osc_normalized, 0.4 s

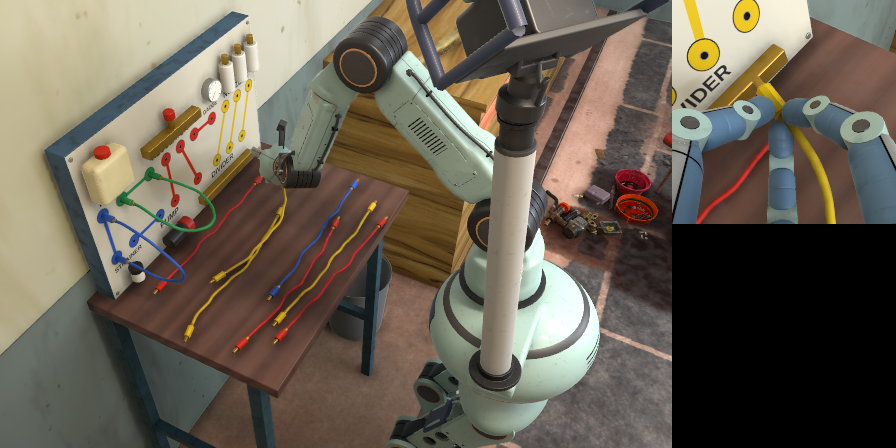R 588 -136 940, 69 -52 -51, -71 -32 -63, 7, tips 0 -16 147, 9 2 146, -9 3 145. Base. Camera -132 911 1948, 32 -64 -70, -89 -45 1

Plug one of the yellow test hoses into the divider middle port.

[0.243, 0.008, 0.029, -0.093, 0.068, 0.215, 1.00, 0.000, 0.000, 0.000, 0.000, 0.000, 0.000, 0.000, 0.000, 0.000, 0.000, 0.000, 0.000]
